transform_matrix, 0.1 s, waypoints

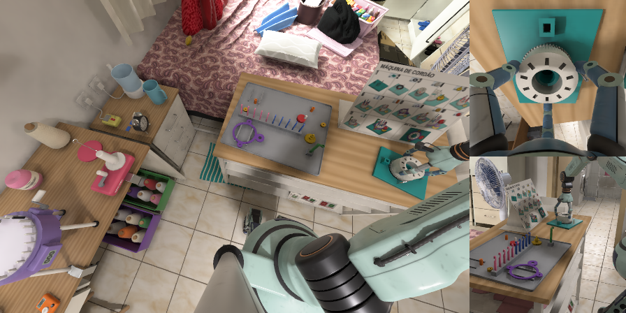R 419 -453 65, -1 0 -100, 69 -72 -1, 93, tips 0 -56 146, 46 27 147, -47 27 147. Base. Camera 26 224 704, 35 10 -93, 26 -96 0
matrix: 0.719 0.695 -0.009 0.419 0.695 -0.719 0.004 -0.453 -0.004 -0.009 -1.000 0.065; gripper: 0.093; thumb: 0.000 -0.056 0.146; index: 0.046 0.027 0.147; middle: -0.047 0.027 0.147
base: 0.000 0.000 0.000

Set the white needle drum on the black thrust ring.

matrix: 0.719 0.695 -0.008 0.419 0.695 -0.719 0.003 -0.453 -0.003 -0.008 -1.000 0.065; gripper: 0.102; thumb: 0.000 -0.061 0.147; index: 0.051 0.029 0.147; middle: -0.052 0.030 0.147
